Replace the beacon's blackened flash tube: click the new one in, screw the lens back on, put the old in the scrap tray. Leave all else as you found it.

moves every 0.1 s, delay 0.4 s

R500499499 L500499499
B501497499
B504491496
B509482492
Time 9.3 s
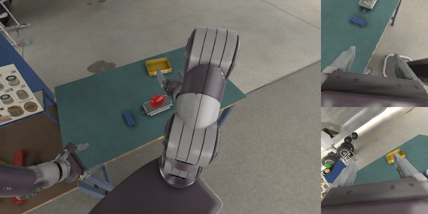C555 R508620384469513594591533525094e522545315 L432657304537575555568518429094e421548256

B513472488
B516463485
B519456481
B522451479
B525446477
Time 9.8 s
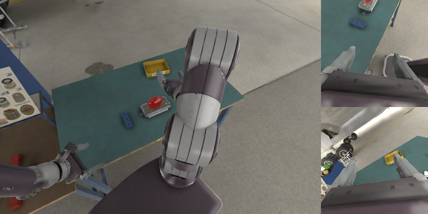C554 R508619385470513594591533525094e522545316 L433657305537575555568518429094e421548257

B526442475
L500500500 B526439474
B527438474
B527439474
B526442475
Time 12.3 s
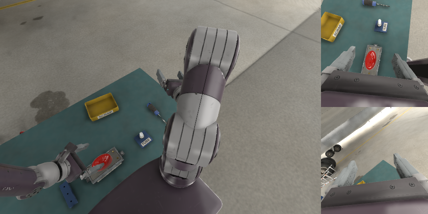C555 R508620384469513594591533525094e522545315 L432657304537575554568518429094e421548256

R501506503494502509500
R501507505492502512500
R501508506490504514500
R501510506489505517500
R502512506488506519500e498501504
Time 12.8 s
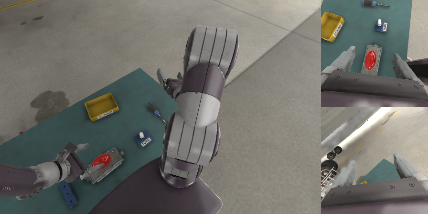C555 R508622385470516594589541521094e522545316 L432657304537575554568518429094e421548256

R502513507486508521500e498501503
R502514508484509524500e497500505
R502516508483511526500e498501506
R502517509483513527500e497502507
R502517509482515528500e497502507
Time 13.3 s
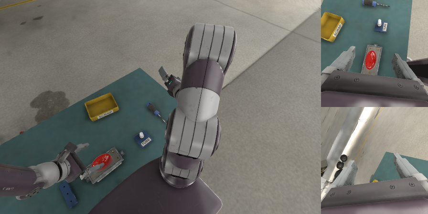C555 R509627389472526593572569502094e522545319 L432657304537575555568518429094e421547256

R502518508481517530500
R502518507481520531500
R502519507480522532500
R501519506480525533500
R501519505480527533500
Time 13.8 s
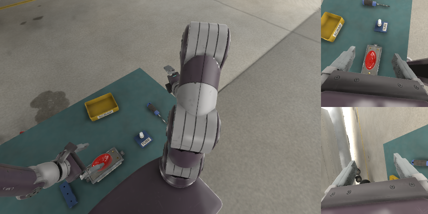C555 R510637395477542588524590463094e521547323 L432657304537575555568518429094e421547256

R500519504481529532500e494503508
R499519504481532532500e493504508
R498518502481535532500e493504509
R497518500482536531500e493504510
R497517500482538530500e493504510
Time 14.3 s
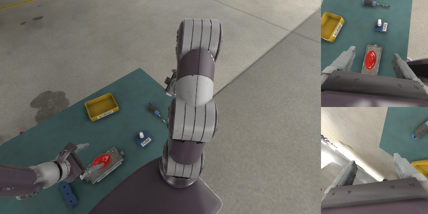C555 R511649399483561577449562440094e519548329 L432657304537575555568518429094e421547256

R496516499483539528500e493504509
R495515497484541526500e492506508
R493514496485542525500e492506508
R492513495485542523500e492506509
R492512494485542521500e492506509
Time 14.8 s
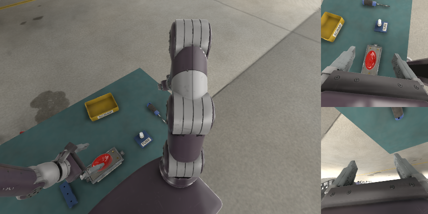C555 R510659400491578561401500485094e515551334 L432657304537575554568518429094e421548256

R491511493487542518500
R490510492488541516500
R489509491488540514500
R489507491489539512500e491504509 Le500500499
R490506491490538510500e492504508
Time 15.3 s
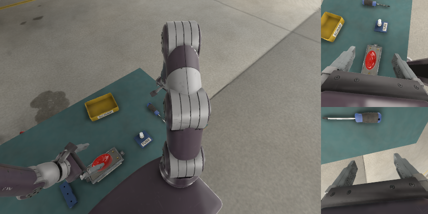C555 R506667398496591542430467564094e511554339 L432657304537575554568518429094e421548256

R490506491490536509500e493506506
R489504490491534507500e493506505
R489503490491532505500e493505505
R491503491492529504500e494504506 Le500500499
R491502492493526503500
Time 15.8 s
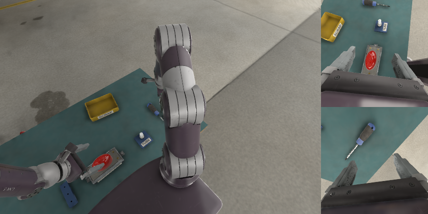C555 R500673394499597523502477597094e506558343 L432658304537575554568518429094e421548256

R492501492494524502500
R493501493495521502500
R494500494496517501500
R495500495496513501500
R496500495497510500500
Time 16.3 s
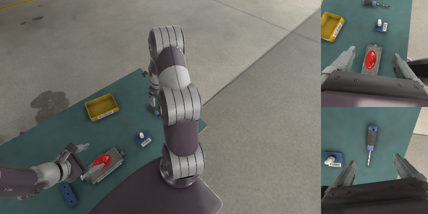C555 R495675390500600508556494583094e503561346 L432658304537575554569518429094e422548255

R497499496498508500500
hold
R500499499500501500500
R500499499
hold
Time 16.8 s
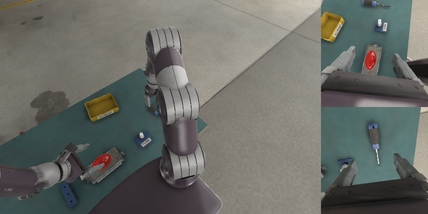C555 R492676388500600500577500564094e501562347 L432658304537575554568518429094e422548255

hold
hold
hold
R500498497
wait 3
R501513499500500500460
R501528499500501500460
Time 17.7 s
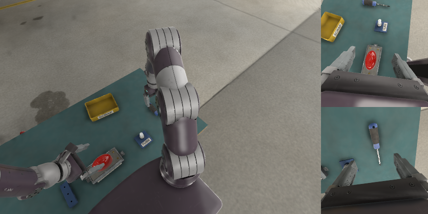C555 R491676387500600500578500562094e501562347 L432658304537575554568518429094e422548255

R500538499500501500464
R500541500
R500535499
R500524498
R500512498
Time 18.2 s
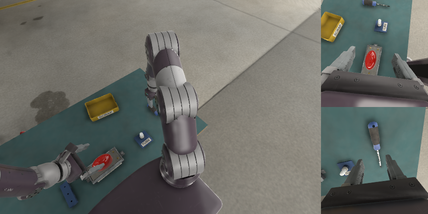C555 R492684387500600499579500562054e500566350 L432658304537575555568518429094e422548256

hold
hold
hold
hold
hold
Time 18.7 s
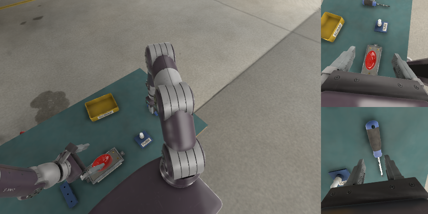C555 R491698387500600499579500562049e499579355 L433658304537575554568518429094e422548255

R504512501
R507525502501499500500
R506527501
R503523500500499501500
R501520499
R500516499
R500509498
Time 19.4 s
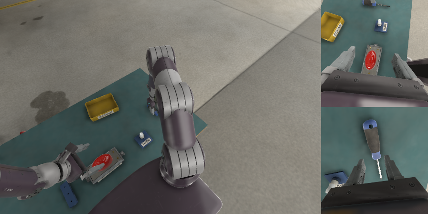C555 R493704388500600500578500562049e500583358 L432658304537575555568518429094e422548256

hold
hold
hold
R500499499500500500460
R500499499500500500460
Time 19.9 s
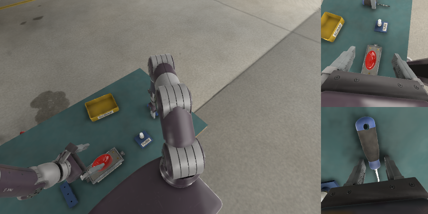C555 R494714388499600500578501563049e500593360 L432658304537575554568518429094e422548255

R500499499501500500460
R500499499501500500490
R500499499500500500490
R500499499500500500490
hold
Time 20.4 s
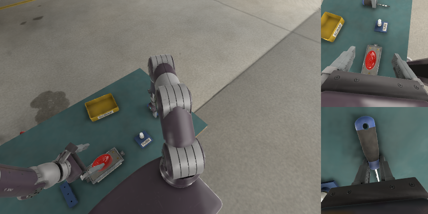C555 R494714388499600500578501563026e500593360 L432658304537575554568518429094e422548255

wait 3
R500484499 L498496498502503502471
R499469498 L496493498504507505500
R495459493499498500500 L494490497507512509500
R489456486499495501500 L493489496509517512500
R480461476498487505500 L491487496510518513500
R472469468496478509500 L490485497511518513500
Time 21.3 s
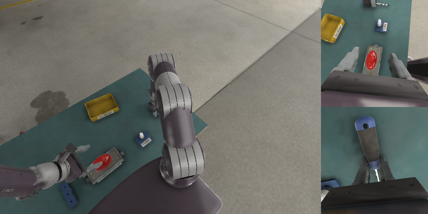C555 R494710388499600501578500563026e500590359 L432657304537575555566521427065e422548254

R467475464496473512500 L490484497511518513500
R465478463498471514500 L490484497510518513500
R465479462499470516500 L490484497510518513500
R466478461500470516500 L490484497511518513500
R466478462502471517500 L491483498511518513500
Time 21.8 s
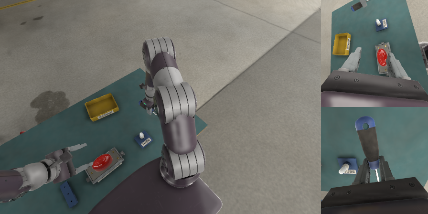C555 R484690377491599496560509580026e498571351 L427650303538573557533547418065e423545249

R466478461503472517500 L492483500511517513500
R466478462504472518500 L496486504511517514500
R466477462506472518500 L501490508511517514500
R466477462507473519500 L507496510510517514500
R466477462508474520500 L509501510511517514500
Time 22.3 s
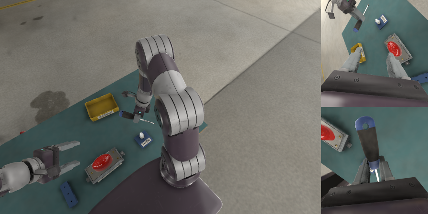C555 R465679357467594487505516599026e495563339 L422641303539571558490566426065e425542243

R466477462509475520500 L509502508511517514500
R468478464510476520500 L507502506511516513500
R475482471509481517500 L505501504509512510500
R483487480507487512500 L504500502506508507500
R491492489503493507500
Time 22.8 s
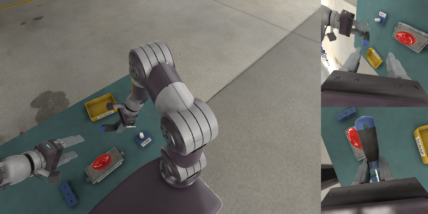C555 R446667337447581477454495589026e494559325 L424639308540569560450572451065e427543242

L501499500
L501500500500500500500
hold
hold
hold
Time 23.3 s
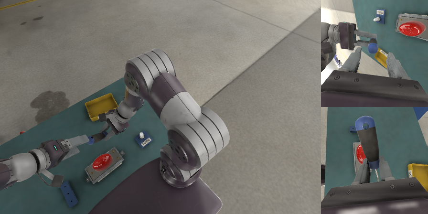C555 R436660326436571471437473573026e493558316 L426640310541568561434568469065e428545243

hold
hold
L501498498
hold
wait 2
L506506507
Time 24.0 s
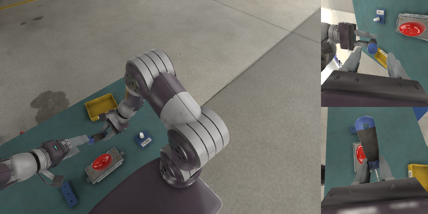C555 R436660327436571471437473573026e493558316 L426640310541568561434568469065e428545243

Re500500499 L512513515e494505518
L514517518
L513518518
L512518517500500500500
L512517516
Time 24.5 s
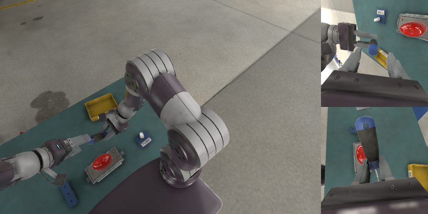C555 R436660327436571471437473573026e493559317 L428642312541568561434568469065e428545244

L511516513
L508512510
L504506505
hold
L501499499
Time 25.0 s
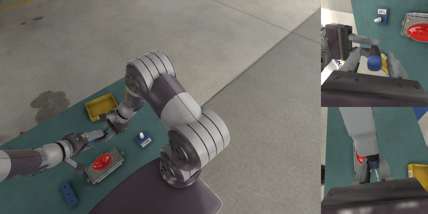C555 R436661326436571471437473573026e493559316 L434652321541568561434568468065e426552255

L501499499
hold
L501499499500500500460
L501499499500500500460
L500499499500500500460
L500499499500500500490
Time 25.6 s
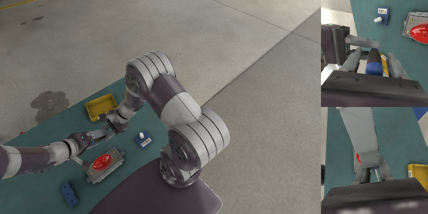C555 R436661327436571471437473573026e493559316 L436655324541568561434568468065e426555258

L501500498500500500490
L501500498500501501490
hold
L500499499
hold
hold
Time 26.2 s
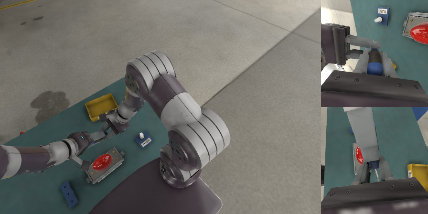C555 R436661327436571472438473573026e493559316 L436655324541568561434568468030e426555258

hold
R501499498500499500529
hold
L501499499
R501500499
R506494502
R514484505
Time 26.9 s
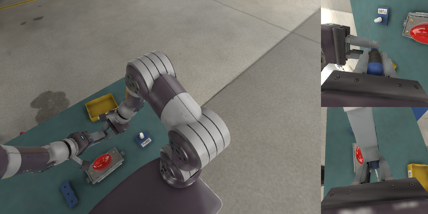C555 R436661326435571472438472573037e494559316 L436655324541568560434568468030e426555258

R524479511500501499530
R533479518499503499500
R535491524497510499500 L501498498501502502500
R533509529494518498500 L500497496502506507500
R531522532491523497500 L501496494504514514500
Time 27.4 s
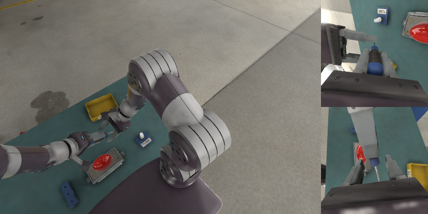C555 R439658328436571471437473573055e496557315 L436655324541569560433568468030e427555258

R530527533491525498500 L502494494506523522500
R529528533491526499500 L502492494507529527500
R529527532491526500500 L502492493507532528500
R526524527491524501500 L502492491507533527500
R520518521492521501500 L502493491506535526500
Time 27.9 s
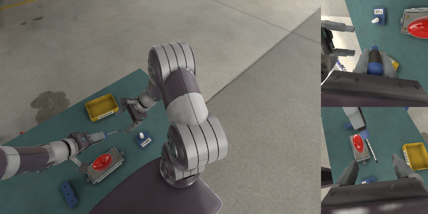C555 R456657342432571481456481588085e505556321 L436654322540571558423560479030e428554256

R512511512495515501500 L502493491505536525500
R505505504498507500500 L502493490504536524500
R501500500 L503494490503537523500
L503495491503538522500
L503496491502539520500
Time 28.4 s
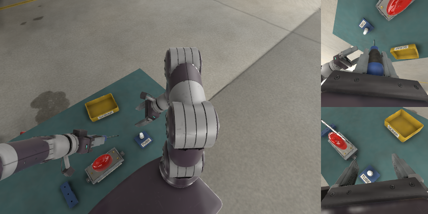C555 R470671358427568501499498600085e513567332 L437650318532582546409514539030e433549251

L503497491501539519500
L504499492500540518500
L504501493499541516500
L504505495498541515500
L505509497498541514500
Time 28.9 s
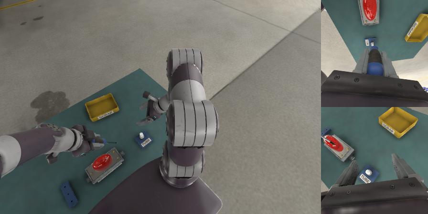C555 R471672359427568504505500600085e514568333 L438648314523592532460479589030e437545249

L506512500497542512500
L506514503496542510500
L506515506496541509500
L507515507496540508500
L506515506496533506500
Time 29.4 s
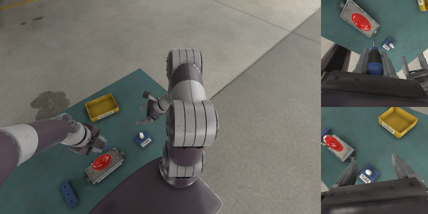C555 R471672359427568504505500600085e514568333 L441650311512598516542480589030e439545253

L504513504497521503500
L501511501498511501500
L500509499
L500507498
L500505498
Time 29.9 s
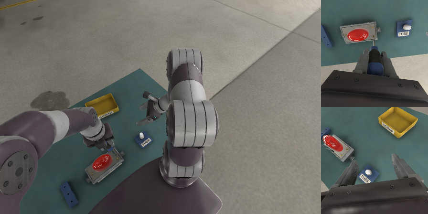C555 R471672359427568504505500600085e514568332 L444659315502600502594497535030e442552265

hold
L500500499
hold
hold
hold
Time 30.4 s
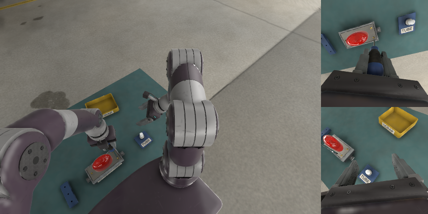C555 R471672359427568504505500600085e514568332 L444664315501600500597499526030e443555269

hold
hold
L499499498
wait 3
L499506498
L498513498500500501500
L498512499
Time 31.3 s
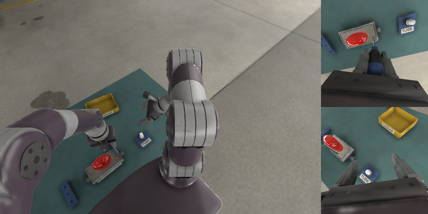C555 R471672359427568504505500600085e514568332 L444664315501600500597499526030e443555269

L499507499
L500504498
L500502498
hold
hold
L501501498
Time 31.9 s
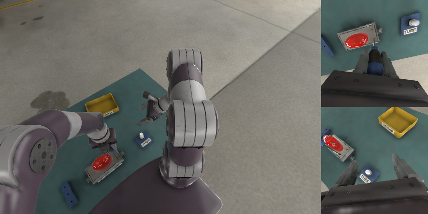C555 R471672359427568504505500600085e514568332 L444669315500600499597500526030e443558272

L501502498
hold
hold
L500502498
L499503498500496500500
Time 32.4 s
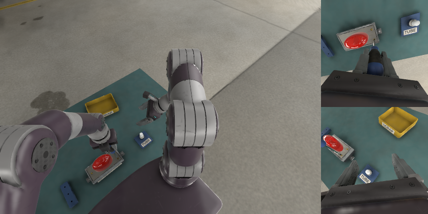C555 R471672359427568504505500600085e514568332 L444670316500600500597500526030e443559272

L499503498500476499500
L499503497500454499500
L499503497500444500500
L499502497500442500500
L499502497500442500500
L499502497500443499500
